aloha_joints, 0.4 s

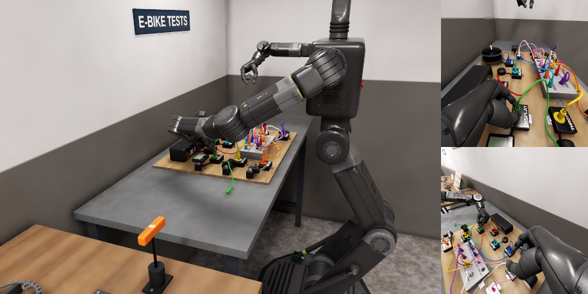R joints 86 78 -86 78 136 -73 -26, 430 -401 1113, -29 50 -82, 86 50 0, 10, tips 15 29 124, 15 65 125, 6 43 74, -10 40 66, -21 39 59. L joints 56 16 -63 48 109 -76 -42, 467 25 888, -56 -24 -79, -35 94 -3, 0, tips 16 -36 124, 16 -57 125, 7 -45 62, -10 -43 56, -22 -42 51. Torso joints 388. Base. Camera -79 1299 1421, 35 -87 -35, -93 -37 -2
[0.980, 0.277, -1.107, 0.833, 1.907, -1.323, -0.738, 0.00, 0.016, -0.036, 0.124, 0.016, -0.057, 0.125, 0.007, -0.045, 0.062, -0.010, -0.043, 0.056, -0.022, -0.042, 0.051, 1.503, 1.362, -1.498, 1.365, 2.375, -1.275, -0.445, 0.11, 0.015, 0.029, 0.124, 0.015, 0.065, 0.125, 0.006, 0.043, 0.074, -0.010, 0.040, 0.066, -0.021, 0.039, 0.059, 0.388, 0.000, 0.000, 0.000]

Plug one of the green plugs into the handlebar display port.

[0.976, 0.269, -1.107, 0.809, 1.905, -1.324, -0.756, 0.00, 0.019, -0.067, 0.109, 0.022, -0.025, 0.108, 0.007, -0.045, 0.062, -0.011, -0.043, 0.055, -0.022, -0.042, 0.051, 1.503, 1.361, -1.498, 1.363, 2.375, -1.276, -0.446, 0.11, 0.016, 0.029, 0.124, 0.015, 0.065, 0.125, 0.006, 0.043, 0.074, -0.010, 0.040, 0.066, -0.021, 0.040, 0.059, 0.387, 0.000, 0.000, 0.000]
